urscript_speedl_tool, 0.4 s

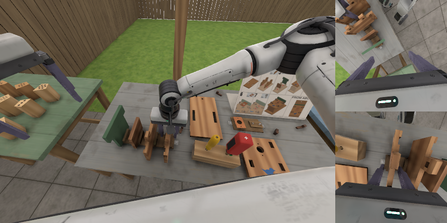R 5 478 241, -1 100 0, -99 -1 11, 50. L -308 237 181, 0 100 0, -50 0 -87, 128. Base. Head -9 52. Camera 565, 0 78 62, 100 0 0

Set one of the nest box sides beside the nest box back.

speedl(in_tool([0.000, 0.000, 0.000, 0.00, 0.00, 0.00]), a=5) # right
rq_move(255) # right
speedl(in_tool([0.000, 0.000, 0.000, 0.00, 0.00, 0.00]), a=5) # left
rq_move(0) # left
set_base([0.000, 0.000, 0.000])
set_head([0.00, 0.00])
